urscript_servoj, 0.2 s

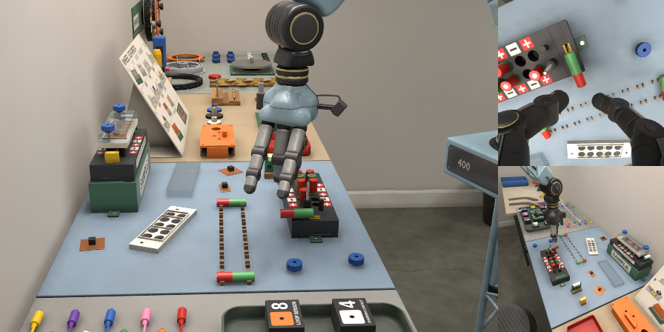R joints 47 18 36 126 -15 39 -47, 542 -124 131, 2 1 -100, 69 72 3, 28, tips 0 -28 176, 30 125 157, 0 24 178, -30 125 157. Torso joints 476. Camera 1043 862 558, -37 -86 -35, -92 39 0
servoj([0.8179, 0.3079, 0.6286, 2.2015, -0.2544, 0.6844, -0.8207])
rq_move(207)
set_thumb([0.000, -0.028, 0.176])
set_index([0.030, 0.125, 0.157])
set_middle([0.000, 0.024, 0.178])
set_ring([-0.030, 0.125, 0.157])
set_torso([0.476])

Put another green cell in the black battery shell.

servoj([0.8861, 0.3311, 0.7003, 2.1876, -0.2735, 0.6991, -1.1080])
rq_move(216)
set_thumb([0.000, -0.025, 0.176])
set_index([0.030, 0.123, 0.158])
set_middle([0.000, 0.020, 0.177])
set_ring([-0.030, 0.122, 0.158])
